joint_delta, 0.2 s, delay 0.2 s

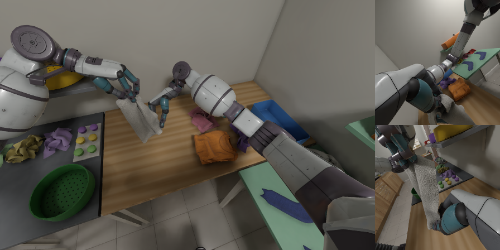R joints 65 18 -49 81 96 -95 -2, 589 64 178, -76 5 -64, 25 94 -22, 0, tips 22 50 154, 30 68 156, 6 62 155. L joints 58 48 -27 112 108 -79 -43, 581 145 352, 1 -34 -94, 1 94 -34, 0, tips 22 -48 153, 31 -67 156, 6 -68 151. Torso joints 526. Base. Head -7 51. Camera 156 -9 694, 62 -8 -78, -12 -99 0

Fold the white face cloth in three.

R477553532582474576538500t504538482i499473487m502487493 L473528509534461546549500t504466484i496529487m500503499 B500500500
